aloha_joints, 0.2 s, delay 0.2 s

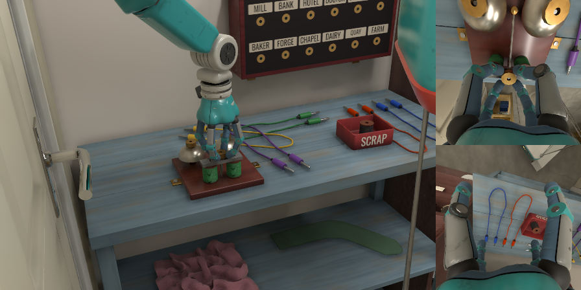R joints 58 -2 -43 57 40 -97 -37, 483 14 981, 0 0 -100, 0 100 0, 126, tips 0 -73 123, 72 0 123, 0 72 123, -72 0 123. L joints 5 84 -50 107 67 -50 -159, 250 505 878, -1 -1 -100, 99 -16 -1, 24, tips 0 19 122, 19 0 121, 0 -19 122, -19 0 123. Torso joints 619. Base. Camera -566 302 1324, 86 22 -45, 22 -97 -5
[0.095, 1.474, -0.879, 1.873, 1.178, -0.872, -2.779, 0.19, 0.000, 0.019, 0.122, 0.019, 0.000, 0.121, 0.000, -0.019, 0.122, -0.019, 0.000, 0.123, 1.016, -0.029, -0.759, 1.001, 0.706, -1.690, -0.644, 1.00, 0.000, -0.073, 0.123, 0.072, 0.000, 0.123, 0.000, 0.072, 0.123, -0.072, 0.000, 0.123, 0.619, 0.000, 0.000, 0.000]

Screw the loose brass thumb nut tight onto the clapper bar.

[0.026, 1.454, -0.785, 1.883, 1.157, -0.909, -2.053, 0.23, 0.000, 0.021, 0.123, 0.021, 0.000, 0.123, 0.000, -0.021, 0.123, -0.022, 0.000, 0.123, 1.016, -0.029, -0.759, 1.002, 0.705, -1.691, -0.644, 1.00, 0.000, -0.073, 0.123, 0.072, 0.000, 0.123, 0.000, 0.072, 0.123, -0.072, 0.000, 0.123, 0.619, 0.000, 0.000, 0.000]
